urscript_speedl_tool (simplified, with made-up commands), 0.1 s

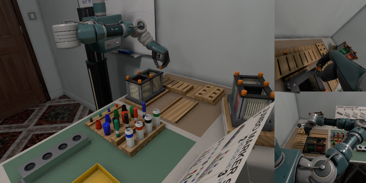R 96 329 904, 1 100 0, 99 -1 -15, 8, tips 15 35 124, 24 58 125, 6 58 125, -10 43 57, -22 41 52. Base. Camera 490, -4 46 89, 100 8 0

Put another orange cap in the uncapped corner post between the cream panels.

speedl(in_tool([0.007, 0.000, 0.045, 0.00, 0.00, 0.00]), a=5)
rq_move(255)
set_thumb([0.000, 0.000, 0.000])
set_index([0.000, 0.000, 0.000])
set_middle([0.000, 0.000, 0.000])
set_ring([0.000, 0.000, 0.000])
set_little([0.000, 0.000, 0.000])
set_base([0.000, 0.000, 0.00])
